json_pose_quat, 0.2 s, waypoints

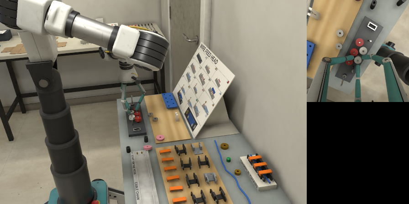R 317 42 54, 0 0 -100, -100 4 0, 31, tips 0 -21 199, 19 11 199, -19 11 199. Camera 279 -1098 715, 11 87 -49, 99 -15 -5
{"arm": {"position": [0.317, 0.042, 0.054], "rotation": [0.003, -0.694, 0.720, 0.000], "gripper": 0.031, "thumb": [0.000, -0.021, 0.199], "index": [0.019, 0.011, 0.199], "middle": [-0.019, 0.011, 0.199]}}

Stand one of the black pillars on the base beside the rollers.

{"arm": {"position": [0.326, 0.001, 0.080], "rotation": [-0.001, -0.692, 0.722, -0.001], "gripper": 0.032, "thumb": [0.000, -0.022, 0.199], "middle": [-0.020, 0.012, 0.199]}}
